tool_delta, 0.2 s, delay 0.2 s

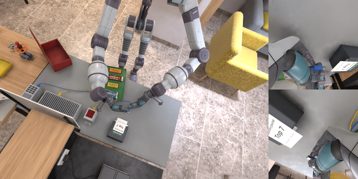R 149 1104 330, 97 6 -22, -4 99 10, 0, tips 22 44 153, 25 71 155, 9 55 79. L 171 1105 353, -89 0 -46, 5 -99 -9, 12, tips 21 -35 153, 23 -81 155, 9 -54 93. Base. Camera 1992, 17 90 41, 98 -18 0

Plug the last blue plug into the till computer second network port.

R500500500t503514496i502485494m500500500 L500499501500500500495t500496500i500505500m500500499 B500500500
